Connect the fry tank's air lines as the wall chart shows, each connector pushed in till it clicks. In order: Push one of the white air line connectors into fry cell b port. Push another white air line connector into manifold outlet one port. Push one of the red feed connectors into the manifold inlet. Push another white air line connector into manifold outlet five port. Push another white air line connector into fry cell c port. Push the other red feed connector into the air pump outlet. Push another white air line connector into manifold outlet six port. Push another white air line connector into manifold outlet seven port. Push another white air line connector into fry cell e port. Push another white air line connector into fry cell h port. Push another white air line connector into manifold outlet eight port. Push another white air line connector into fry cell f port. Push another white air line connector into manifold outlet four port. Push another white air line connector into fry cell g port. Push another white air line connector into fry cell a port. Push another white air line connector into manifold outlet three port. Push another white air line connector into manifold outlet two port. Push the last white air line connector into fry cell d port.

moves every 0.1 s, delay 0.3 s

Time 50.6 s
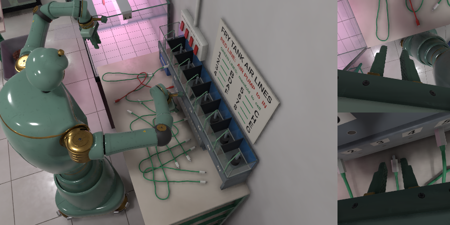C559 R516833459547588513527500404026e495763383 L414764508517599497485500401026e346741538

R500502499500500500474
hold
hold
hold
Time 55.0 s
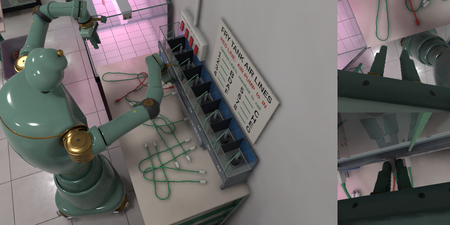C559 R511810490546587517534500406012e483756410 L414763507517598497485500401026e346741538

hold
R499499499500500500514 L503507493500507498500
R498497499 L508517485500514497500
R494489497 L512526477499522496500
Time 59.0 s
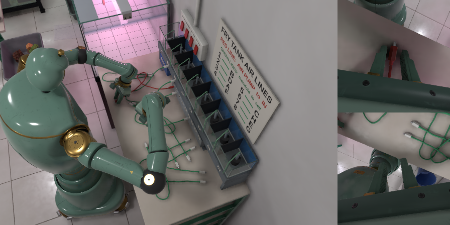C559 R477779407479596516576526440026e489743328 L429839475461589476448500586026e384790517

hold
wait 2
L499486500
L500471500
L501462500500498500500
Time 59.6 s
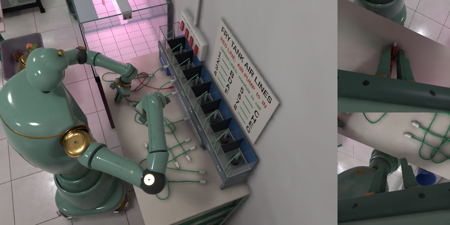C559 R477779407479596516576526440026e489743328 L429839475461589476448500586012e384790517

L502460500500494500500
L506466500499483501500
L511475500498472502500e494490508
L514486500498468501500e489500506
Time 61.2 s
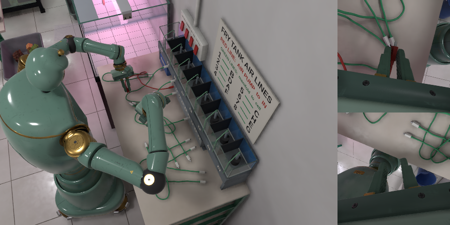C559 R477779407479596516576526440026e489743328 L448817476523586455411500455012e370781529

L512500517499466499500
L511500523500466499500
L511501528500466499500
L510502533500466499500
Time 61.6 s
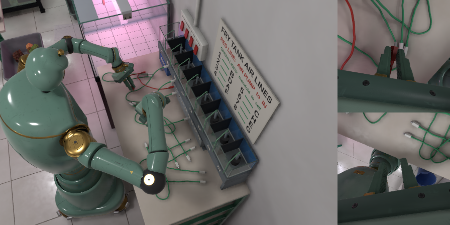C559 R477779407479596516576526440026e489743328 L454817479541585468439500420012e367782529

L510503538500466500500
L512504544500467500500
L515506547500469500500
L519510546500478500500
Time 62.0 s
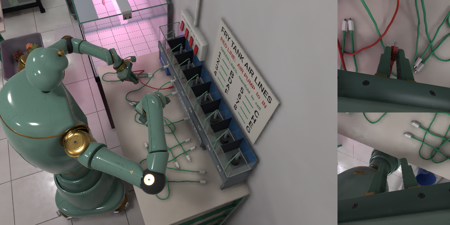C559 R477779407479596516576526440026e489743328 L460817494553585497494500400012e367782529

L523513542500488500500
L525515538
L526515534
L526514527
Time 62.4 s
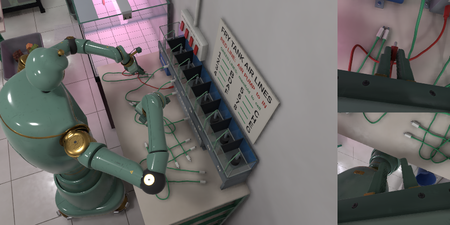C559 R477779407479596516576526440026e489743328 L468821514549585517533500405012e371782528

L525514519
L523512513
L519510508
L511506504
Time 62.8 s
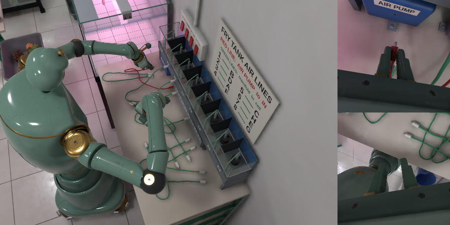C559 R477779407479596516576526440026e489743328 L480828527549585518535500406012e379783524

hold
L500499499
hold
L500500499500500500500
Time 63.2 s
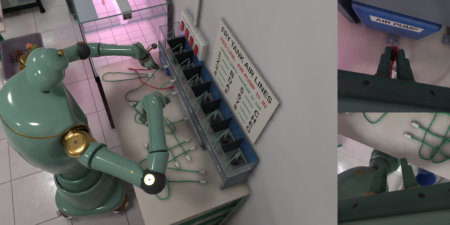C559 R477779407479596516576526440026e489743328 L487832531549585518535500406012e387783519

hold
hold
hold
hold
hold
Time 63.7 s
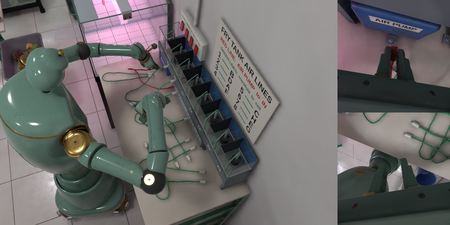C559 R477779407479596516576526440026e489743328 L487832530549585518535500406012e387784519

hold
L502498503
L504497507500499500500
L505497507
L505498505500499499500
L506499503
L506499502
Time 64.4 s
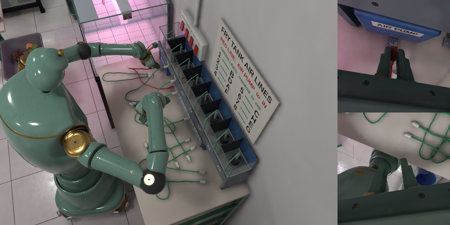C559 R477779407479596516576526440026e489743328 L488832532549585519535500406012e388783518

L506499503
L507499503
L507498503
L508499503
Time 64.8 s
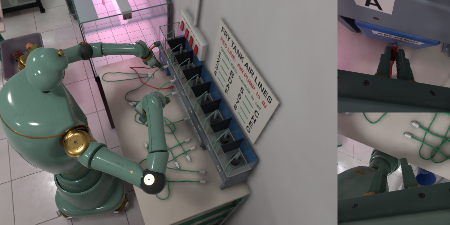C559 R477779407479596516576526440026e489743328 L491831534550585519536500407012e391782517

L508499503
hold
L500499500
L496499499
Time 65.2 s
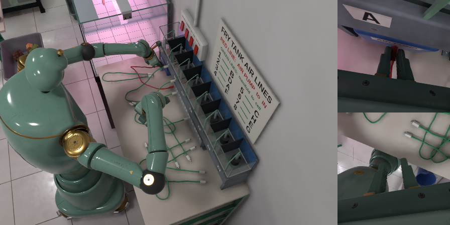C559 R477779407479596516576526440026e489743328 L493831535549585519536500407012e394781515

L496498498
hold
hold
hold
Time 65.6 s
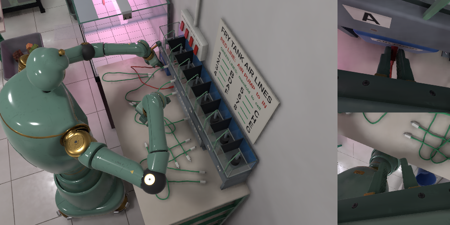C559 R477779407479596516576526440026e489743328 L493831535550585519536500407012e393781515

L499499499500500500500
hold
hold
hold
L499499500
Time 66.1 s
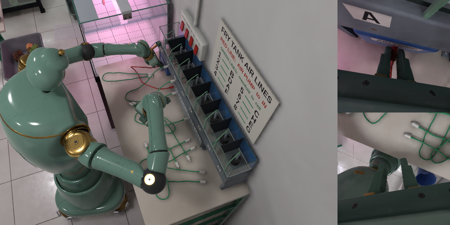C559 R477779407479596516576526440026e489743328 L493831535550584519536500407012e393781515

hold
hold
hold
R501500500501500499500 L499499500500500500514
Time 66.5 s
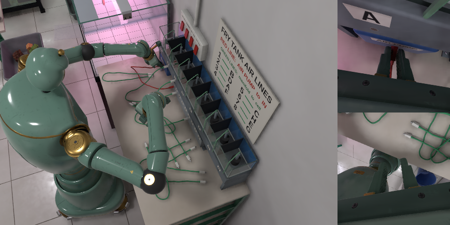C559 R477779407479596516576526440026e489743328 L493831535550584519536500407012e394781515

R510504501502503496500
R522510503503508493500 L498497499
R537517506504512489500 L492489496
R549522507506515486500 L485479493
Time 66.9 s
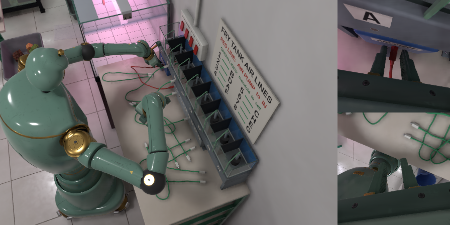C559 R478779407481597517576526440026e489743328 L493831535550585519536500407026e394781515

R555525508506517483500 L479471488502500496500
R558526508505517481500 L476466482504500492500
R557527508505516480500 L472465477505500488500
R555530507504515481500 L469465472505502485500
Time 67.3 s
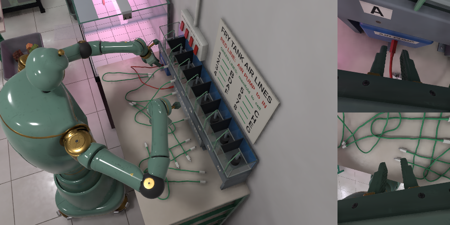C559 R496788409502597525566518427026e488746325 L489825533551584520536500407026e390781519

R545536506503513484500 L465466469504508488500
R534542505502510487500 L461469468502515493500
R522547503501506491500 L457474469500523501500
R512548502501503494500e502516508 L455478469499530507500
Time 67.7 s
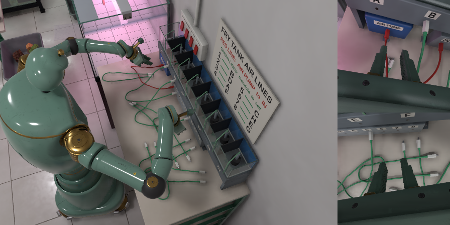C559 R521801412533591525551505414026e489752327 L475809522566571524534500406026e372783527

R506540501501502496500 L453479470500533510500
R503528500 L452477472501531512500
R501515500500501499500 L451471478502525515500
R500505500 L450467485503518517500
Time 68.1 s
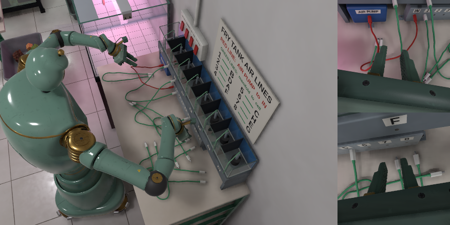C559 R529819413545586523544501410026e490760331 L459800510570572503503500400026e354777534

L453463494504507518500
L457460502505498518500
L460458509504491519500
R500499500 L464460513504487519500
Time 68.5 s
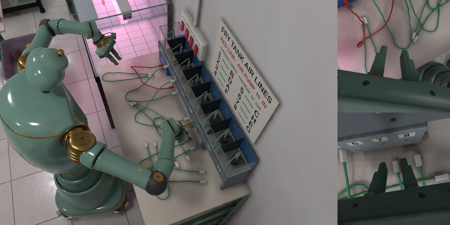C559 R530827413547586522543500410026e490763333 L434785501548586483466500406026e345762538

L471467511503489516500
L480476508502492512500
L489486504501495507500
hold
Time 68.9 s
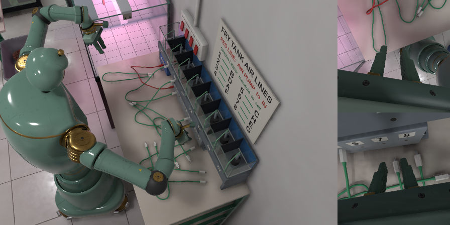C559 R530827413547585522543500410026e490763333 L418768506525597495480500402026e344744538

hold
hold
R499511499499499504500
R499523498497497507500
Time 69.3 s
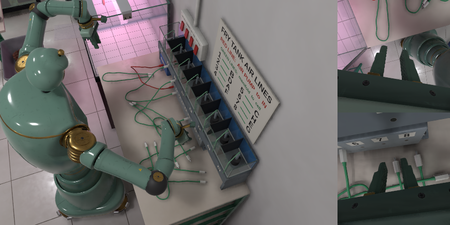C559 R530827413547585522543500410026e490763333 L414763507517598497486500401026e343736537

R499526499497498505500 L500500500
R499521499
R498511500
R499503499
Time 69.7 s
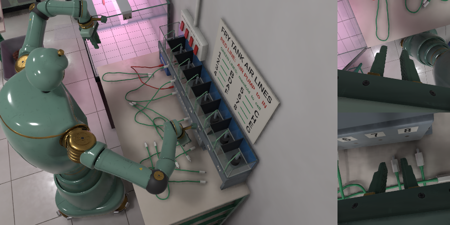C559 R530834413541589521545500411026e491764334 L414763507517598497486500401026e344736537

hold
hold
R499500500500499500474
hold
hold
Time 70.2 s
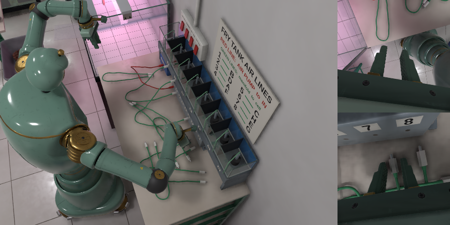C559 R530838413540589520545500411026e491766336 L414763507517598497486500401026e344736537

hold
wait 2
R497491503500501500500
R494484508501502499500
R494484514501503498500
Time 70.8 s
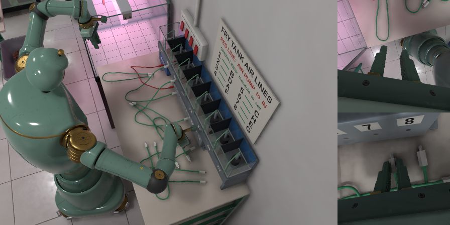C559 R530838413540589521546500411012e491767335 L414763507517598497486500401026e344736537

R495487520501504498500
R497491524501504497500
R498495525501504497500e506502523
R498496523502504497500e505501523
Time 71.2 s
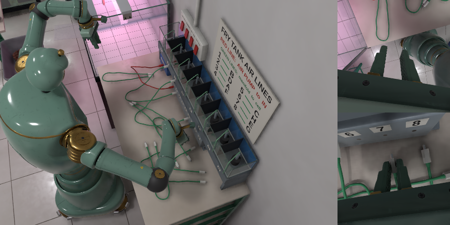C559 R528833416542588521543500410012e492766337 L414763507517598497486500401026e344736537

R498496520502503497500
R499498511501502498500
R500499503
hold
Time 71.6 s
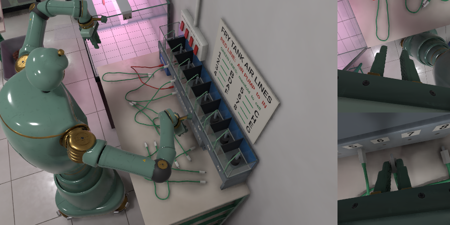C559 R527830427547586519538500407012e494766347 L414763507517599497486500401026e344736537

hold
hold
hold
R502500499
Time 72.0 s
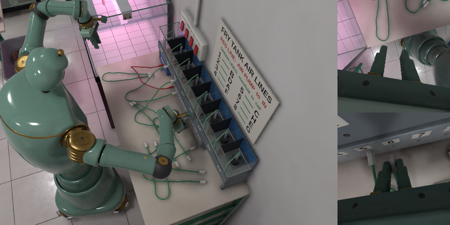C559 R527830430549585519536500407012e495767350 L414763507517598497486500401026e344736537

R505500498
R506500498500501501500
R505499499
R505499501
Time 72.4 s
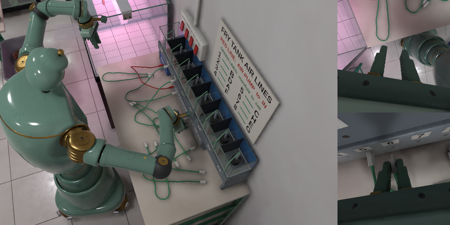C559 R528830430549585519536500407012e495767350 L414763507517598497486500401026e344736537

R506499502
R507500502
R507501503
R508501503
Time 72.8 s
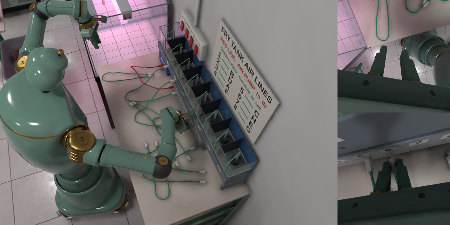C559 R531830430548586519535501406012e495767350 L414763507517598497486500401026e344736537

R509501504
R510501504
hold
R503501501
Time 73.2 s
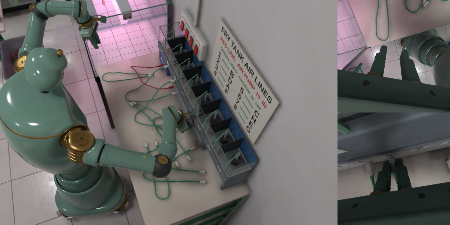C559 R533830430548586519535501406012e495767351 L414763507517598497486500401026e344736537

R499501499
R498501499
hold
hold
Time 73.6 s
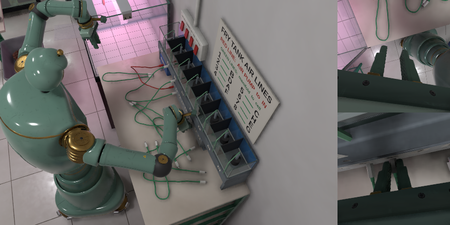C559 R533830431548586518535501406012e495767352 L414763507517598497486500401026e344736537

R498500500500500500515
R498500500500500500514
hold
hold
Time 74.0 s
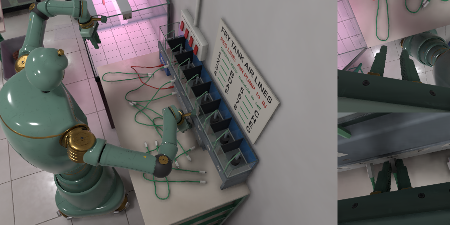C559 R533830431549585519535501406012e495767351 L414763507517598497486500401026e344736537

R497494498
R492485496
R486476494500499501500
R481469492500498502500
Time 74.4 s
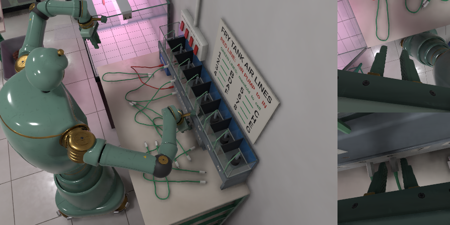C559 R532830430549585519535501406026e495767351 L414763507517598497486500401026e344736537

R477463489500497504500
R473460488500495506500
R469460486499493508500
R465462484499490511500
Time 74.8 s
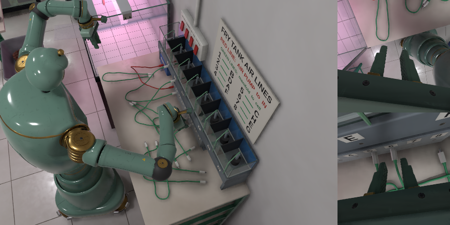C559 R525818428547586520537502407026e495763346 L414763507517598497486500401026e344736537

R461465482498487513500
R458468481498485515500
R456470480497483517500
R455470480495482518500
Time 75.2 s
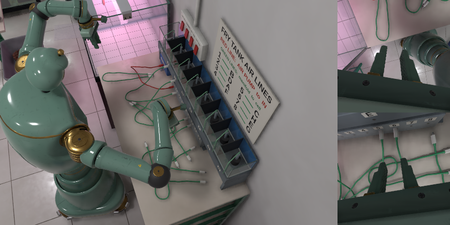C559 R511801421532591525548507413026e493755337 L414763507517598497486500401026e344736537

R456471480494482517500
R458472481494482516500
R464476484495485514500
R474483488496489510500
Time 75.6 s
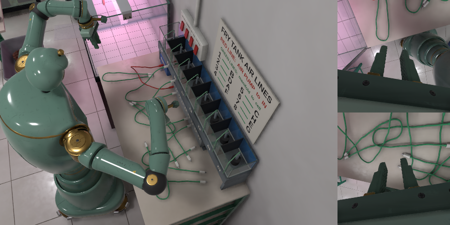C559 R491788413502597525565518426026e490748329 L414763507517598497486500401026e344736537

R485491492497493506500
R494496497498497503500
hold
hold
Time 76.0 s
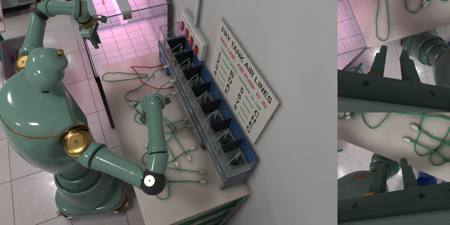C559 R478780407483597518575525439026e489744328 L414763507517598497486500401026e344736537

hold
B500499497
B500498487
B499496474
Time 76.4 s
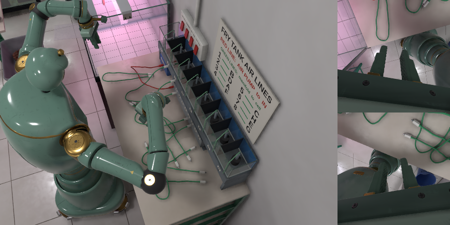C559 R477779407480597516576526440026e489744328 L414763507517598497486500401026e344736537

B499493461
B499491449
B498490440
B498489433
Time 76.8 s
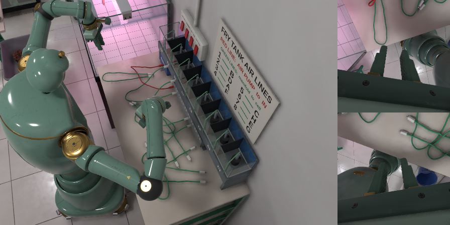C559 R478779400481597517572526436026e486744322 L421763504517598496480500402026e350736537

B498488429
B498487427
B498488429
B498489433
